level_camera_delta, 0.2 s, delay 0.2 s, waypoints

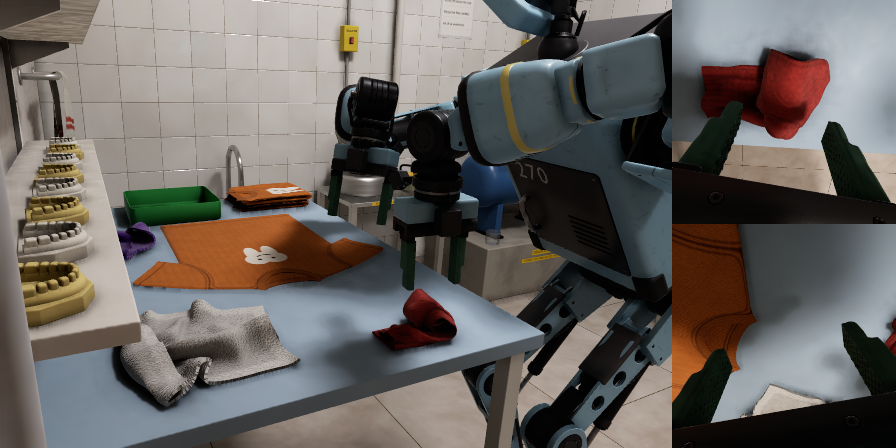R 45 241 890, -13 97 -21, 86 0 -51, 90. L 150 283 696, 3 100 0, 95 -3 32, 65. Base. Camera 1129, 1 28 96, 100 -3 0

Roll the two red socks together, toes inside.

R500500500500500500500 L527520511492500527503 B500500500
